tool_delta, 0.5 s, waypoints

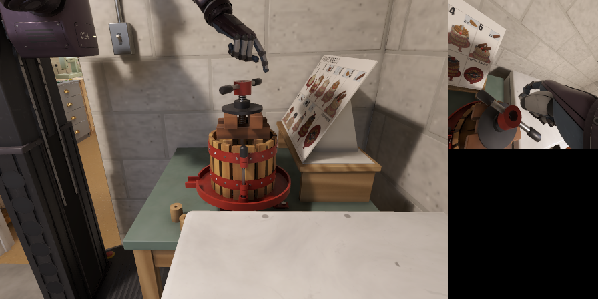R 40 50 609, 0 100 1, 79 1 -61, 0, tips 28 67 79, 25 94 101, 5 33 57, -8 31 52, -18 31 49. Base. Camera 423, -1 38 93, 100 3 0

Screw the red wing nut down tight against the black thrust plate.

R503492495508495450500t501499500i499498501m500500497r500501497l500501498 B500500500
